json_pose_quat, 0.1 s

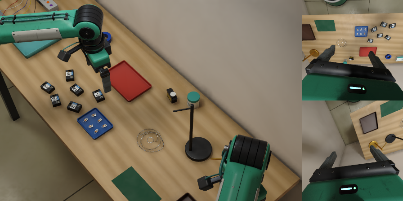R 679 -140 355, 0 0 -100, 0 100 0, 110. L 563 405 325, 0 0 -100, 0 100 0, 110. Camera 290 -530 1438, 26 55 -79, 88 -47 -4
{"right": {"position": [0.679, -0.140, 0.355], "rotation": [0.001, 0.000, -1.000, 0.000], "gripper": 0.110}, "left": {"position": [0.563, 0.405, 0.325], "rotation": [0.001, 0.000, -1.000, 0.000], "gripper": 0.110}}

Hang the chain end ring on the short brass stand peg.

{"right": {"position": [0.679, -0.140, 0.356]}, "left": {"position": [0.563, 0.406, 0.325], "gripper": 0.070}}
